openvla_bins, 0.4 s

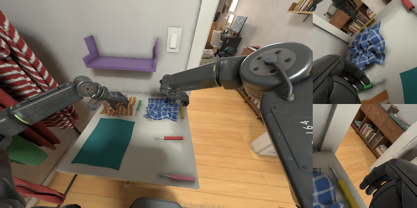R 130 -4 612, -4 63 77, 93 -26 27, 34, tips 12 16 104, 18 63 105, 3 63 105, -10 63 102, -23 65 92. L -193 20 564, -7 60 80, -93 25 -26, 35, tips 13 -16 104, 18 -64 105, 3 -63 105, -10 -64 102, -23 -66 92. Base. Head 6 43. Camera 1335, 2 -73 -69

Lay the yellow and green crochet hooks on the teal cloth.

143 137 141 132 159 162 109 128 128 128 128 128 128 128 128 128 128 128 128 128 128 128 155 123 161 131 159 162 112 128 128 128 128 128 128 128 128 128 128 128 128 128 128 128 128 128 128 128 128
